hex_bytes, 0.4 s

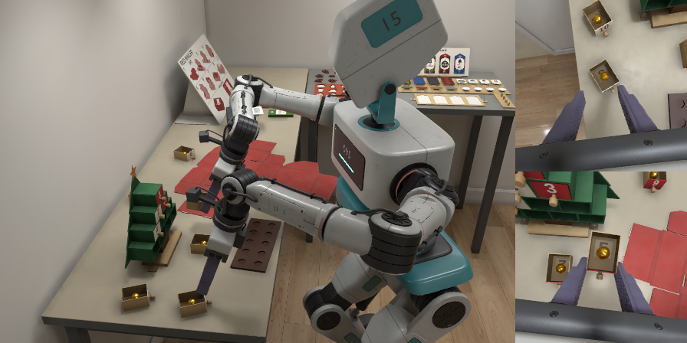R -157 754 1127, -42 90 10, 22 -1 97, 46. L -134 744 813, -34 94 5, 14 0 99, 56. Base. Camera 1649, -1 50 86, 100 3 0

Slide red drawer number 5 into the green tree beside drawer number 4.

8773E28277FA827809A7D800800800800800800905800800800
